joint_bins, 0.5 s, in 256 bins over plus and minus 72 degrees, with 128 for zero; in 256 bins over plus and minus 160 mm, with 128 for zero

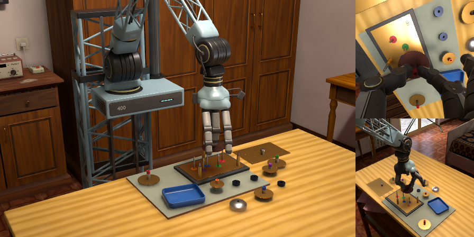R joints 0 23 9 110 -7 44 34, 676 68 133, 6 -2 -100, 93 -36 7, 5, tips 0 -15 176, 30 95 176, 0 13 178, -30 95 176. Torso joints 469. Camera 1800 -636 699, -83 43 -35, 46 89 -1

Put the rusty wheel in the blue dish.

144 138 128 111 129 134 112 0 128 128 128 128 128 128 128 128 128 128 128 128 128
